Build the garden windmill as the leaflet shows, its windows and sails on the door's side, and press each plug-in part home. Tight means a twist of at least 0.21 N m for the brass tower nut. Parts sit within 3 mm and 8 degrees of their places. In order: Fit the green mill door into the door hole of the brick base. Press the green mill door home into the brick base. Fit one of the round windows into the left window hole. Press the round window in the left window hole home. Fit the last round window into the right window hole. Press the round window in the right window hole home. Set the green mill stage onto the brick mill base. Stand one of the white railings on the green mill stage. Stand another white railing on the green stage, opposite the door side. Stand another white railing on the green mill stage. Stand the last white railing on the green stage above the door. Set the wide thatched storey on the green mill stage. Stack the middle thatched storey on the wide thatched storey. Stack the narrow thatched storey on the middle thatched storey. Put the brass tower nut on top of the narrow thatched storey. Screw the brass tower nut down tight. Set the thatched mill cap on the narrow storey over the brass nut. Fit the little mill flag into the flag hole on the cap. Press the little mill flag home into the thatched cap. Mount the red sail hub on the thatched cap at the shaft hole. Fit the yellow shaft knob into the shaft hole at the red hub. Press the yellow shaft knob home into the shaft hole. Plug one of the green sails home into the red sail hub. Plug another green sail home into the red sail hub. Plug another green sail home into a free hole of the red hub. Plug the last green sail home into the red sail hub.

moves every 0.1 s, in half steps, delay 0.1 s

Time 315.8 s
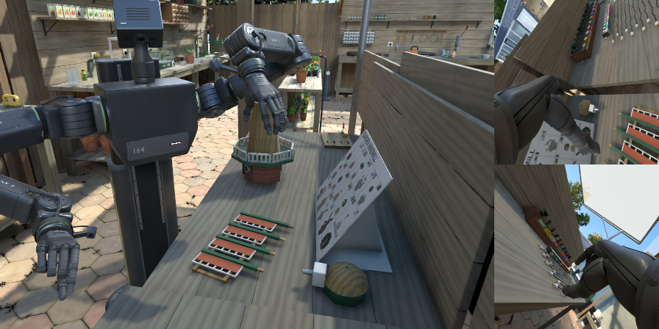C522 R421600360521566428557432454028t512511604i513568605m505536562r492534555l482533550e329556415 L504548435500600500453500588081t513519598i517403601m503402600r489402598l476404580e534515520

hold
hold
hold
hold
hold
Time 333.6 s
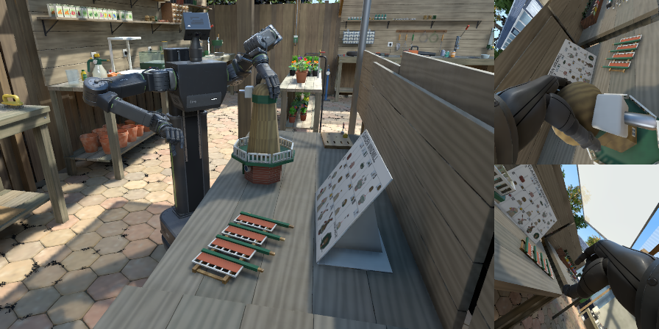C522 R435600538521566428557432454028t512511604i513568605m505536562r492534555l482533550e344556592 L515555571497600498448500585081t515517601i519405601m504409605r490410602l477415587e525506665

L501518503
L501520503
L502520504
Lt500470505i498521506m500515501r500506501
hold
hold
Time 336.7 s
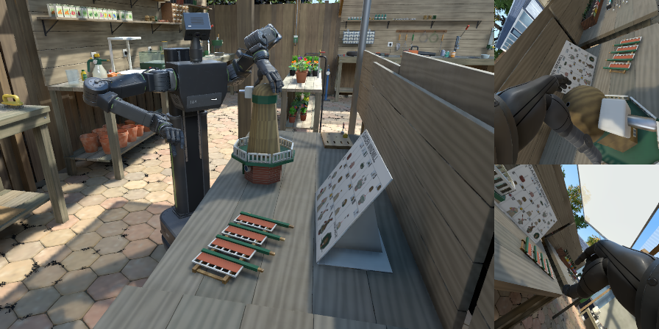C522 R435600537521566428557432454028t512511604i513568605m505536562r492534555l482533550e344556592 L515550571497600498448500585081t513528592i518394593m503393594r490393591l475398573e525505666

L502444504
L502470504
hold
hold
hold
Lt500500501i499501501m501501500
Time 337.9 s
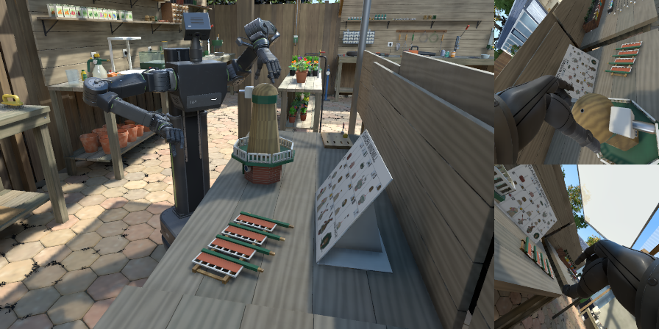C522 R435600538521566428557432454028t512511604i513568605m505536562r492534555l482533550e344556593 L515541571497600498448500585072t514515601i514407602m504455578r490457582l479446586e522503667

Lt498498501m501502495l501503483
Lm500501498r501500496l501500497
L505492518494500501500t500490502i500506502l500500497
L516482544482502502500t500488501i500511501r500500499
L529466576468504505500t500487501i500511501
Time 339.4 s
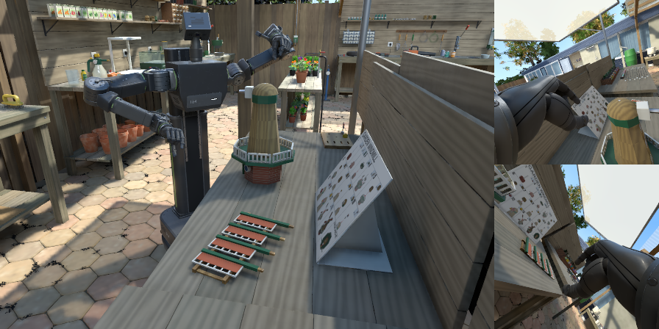C522 R435600538521566428557432454028t512511604i513568605m505536562r492534555l482533550e344556592 L532521616484573434451552570016t513481604i513442605m505463562r492466555l482467550e550525730

L560474631442500505500
L565482631440500504500
L566490629440500504500i500499500e442664577
L568496629441498502500e430658566
L570502627442496500500e424646546
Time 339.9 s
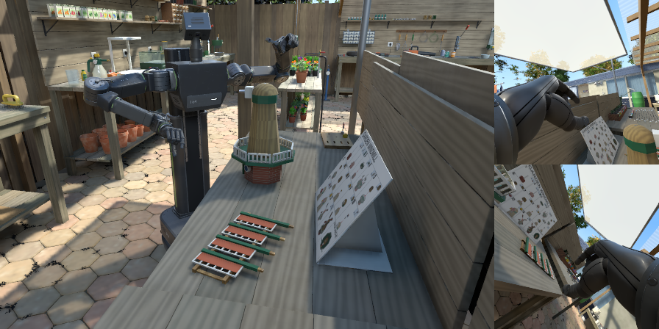C522 R435600538521566428557432454028t512511604i513568605m505536562r492534555l482533550e344556592 L544514642481539410449575543018t512482605i513440605m505463562r492466555l482467550e545560752

L573510625446494498500e423632530
L579516624452492497500e430630504
L581524620458490494500e441624478
L582530616467488492500e451614461
L581540610474488488500e459590461
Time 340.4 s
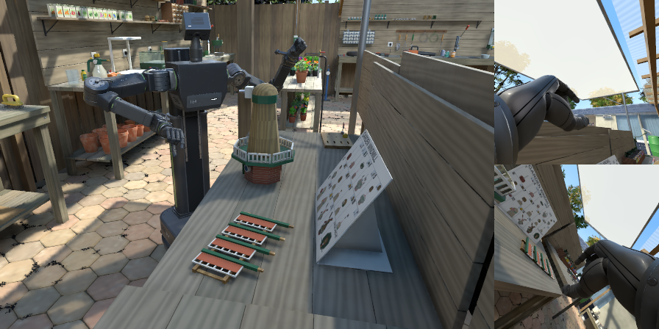C522 R435600538521566428557432454028t512511604i513568605m505536562r492534555l482533550e344556592 L560515667485504401449585511019t512482605i513439605m505463562r492466555l482467550e530589757

L581548606483484486500e463564473
L579554602491482485500e468538491
L579560598500480486500e476520501
L579566590509480489500e479502517
L581572584518478495500
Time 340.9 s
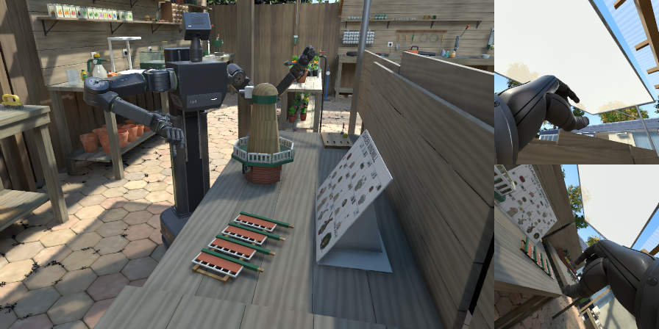C522 R435600538521566428557432454028t512511604i513568605m505536562r492534555l482533550e344556592 L577525689496493400457590496019t512482605i513439605m505463562r492466555l482467550e523602752

L579578576528478501500
L576584569536478504500
L575590561543478511500
L574594556548476515500
L572596550550476519500
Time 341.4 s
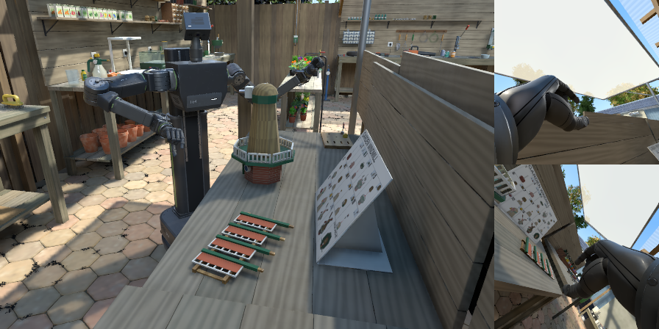C522 R435600538521566428557432454028t512511604i513568605m505536562r492534555l482533550e344556592 L595543705511512401457590507019t512482605i513439605m505463562r492466555l482467550e520599758

L572602543550474523500
L571606535549474527500
L569610526546474532500
L564612518545472537500
L562616512543470540500
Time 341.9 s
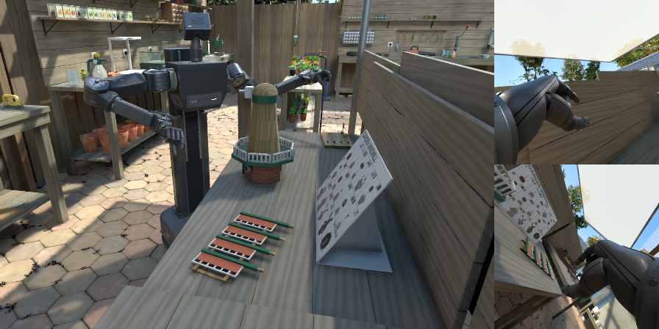C522 R435600538521566428557432454028t512511604i513568605m505536562r492534555l482533550e344556592 L611565714521548415440575527019t512482605i513439605m505463562r492466555l482467550e520589765

L562618505542470542500
L560620499540470545500
L560622496537468546500
L559622494537468546500
L559624494537468546500
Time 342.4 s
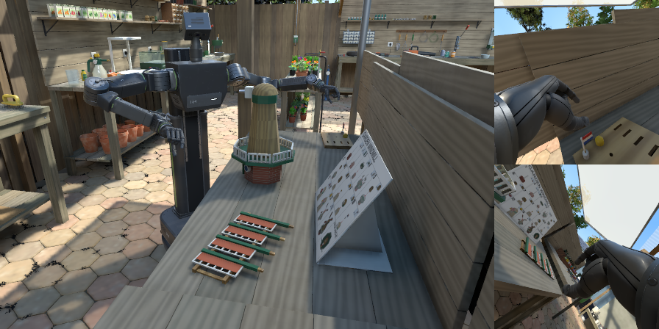C522 R435600538521566428557432454028t512511604i513568605m505536562r492534555l482533550e344556592 L624591715517576437415543530019t512482605i513439605m505463562r492466555l482467550e526575768

L559624494539468547500
L557616494536470543500
L548598496531474537500
L537568498524480525500
L522536500
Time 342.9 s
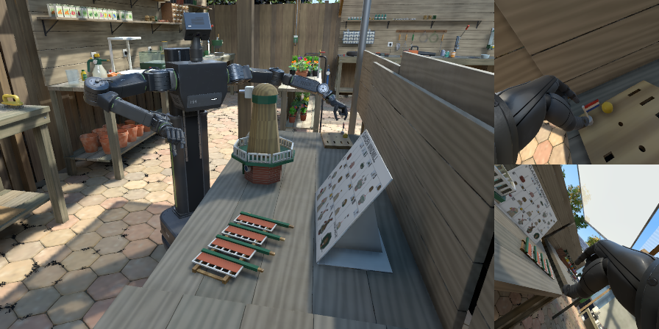C522 R435600538521566428557432454028t512511604i513568605m505536562r492534555l482533550e344556592 L635617715500592460402507517019t512482605i513439605m505463562r492466555l482467550e543561755

hold
hold
hold
hold
hold
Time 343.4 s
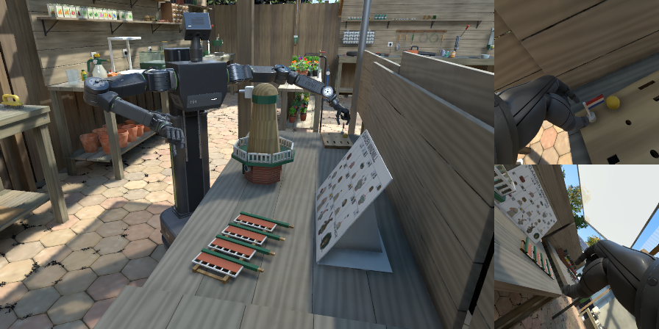C522 R435600538521566428557432454028t512511604i513568605m505536562r492534555l482533550e344556592 L638622715496594466401500512019t512482605i513439605m505463562r492466555l482467550e548558748

hold
L497498498
L495498497
hold
hold
hold
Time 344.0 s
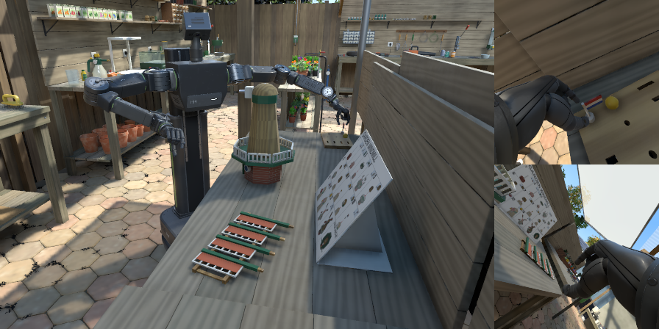C522 R435600538521566428557432454028t512511604i513568605m505536562r492534555l482533550e344556592 L638622715496594466401500512019t512482605i513439605m505463562r492466555l482467550e548558749

L498516496
L497534493
L498546492
L497548493
L497546493e516506465
L496542495e513512470
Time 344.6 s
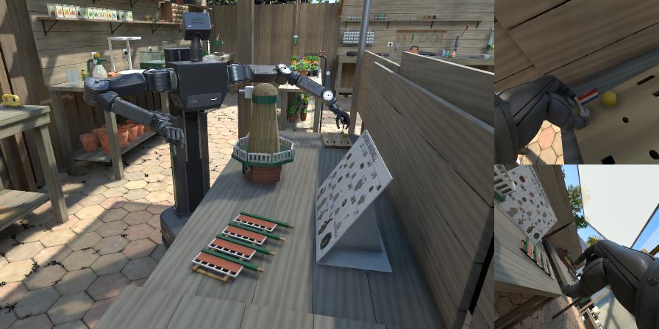C522 R435600538521566428557432454028t512511604i513568605m505536562r492534555l482533550e344556592 L638629713496594466401500512019t512482605i513439605m505463562r492466555l482467550e550557744

L497528498500498500500e505514482
Le505510492
hold
L497498501500500500500
hold
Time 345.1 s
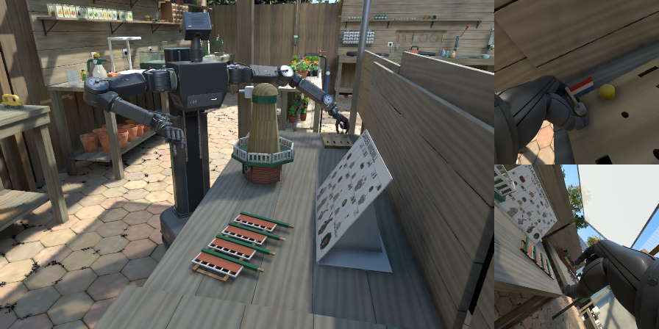C522 R435600538521566428557432454028t512511604i513568605m505536562r492534555l482533550e344556592 L637635712496594466401500512019t512482605i513439605m505463562r492466555l482467550e552559741

hold
L500498500
hold
L501496498
hold
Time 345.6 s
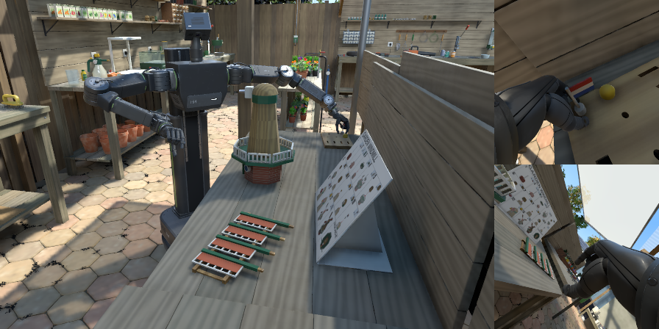C522 R435600538521566428557432454028t512511604i513568605m505536562r492534555l482533550e344556592 L638635712496594466401500512019t512482605i513439605m505463562r492466555l482467550e552559741

hold
L497498501
Lt500496500i500502500
Lt500491500i500508500
Lt500489500i500511500
Lt500496499i500503499
Lt501492498i501507498m500500498r500500498l501500498
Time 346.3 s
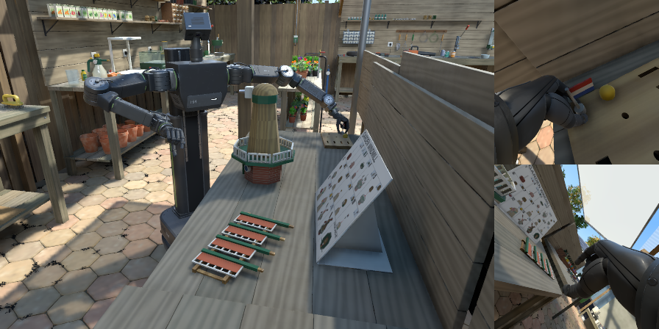C522 R435600538521566428557432454028t512511604i513568605m505536562r492534555l482533550e344556592 L638635712496594466401500512008t512475605i513445605m505463562r492466555l482467550e552559740

Lt502487496i502512496m500500497
Lt502485495i502514496r500500497
Lm500500497l501500498
Lr500500498
Lt501487496m500500497r500500498l500500498
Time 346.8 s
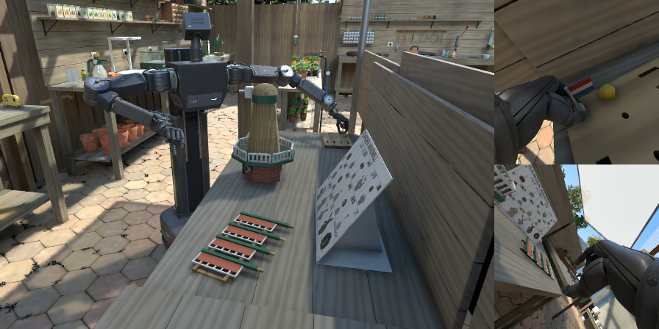C522 R435600538521566428557432454028t512511604i513568605m505536562r492534555l482533550e344556592 L638635712496594466401500512005t513473604i513447605m505463559r492466553l482467548e552559740

Lr500500498l500500498
hold
Lm500500498r500500498l500500498
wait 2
L497472501m500500498r500499498l500499499
L497446498
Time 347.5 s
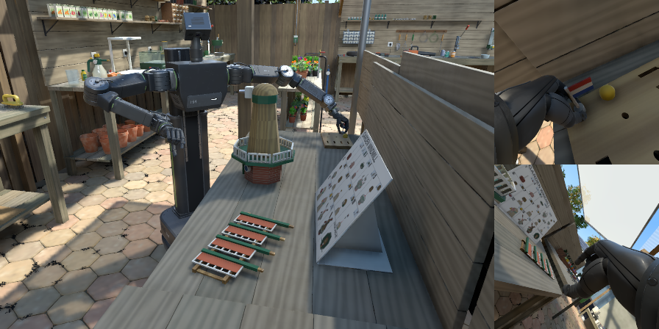C522 R435600538521566428557432454028t512511604i513568605m505536562r492534555l482533550e344556592 L638635712496594466401500512005t513473604i513447605m505463555r492466549l482467544e552559740

L491430492
L484430485
L471434471
L459436456500502500500m500499499r500499499l500499499e471492548
L444434437e469490547
